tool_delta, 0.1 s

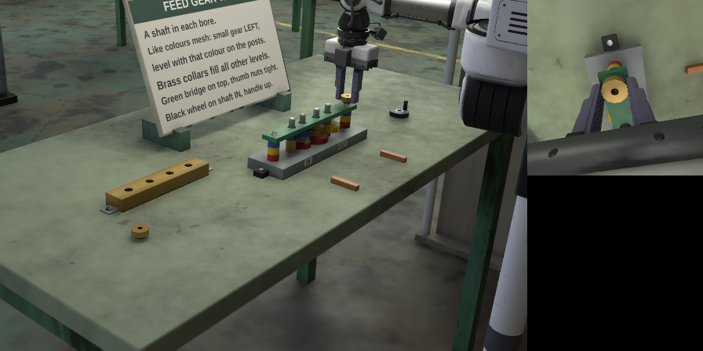R 206 492 1534, -1 100 0, 79 1 -62, 29. Base. Camera 1411, 2 41 91, 100 -4 0

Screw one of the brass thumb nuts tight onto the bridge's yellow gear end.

R501501501500499556471 B500500500
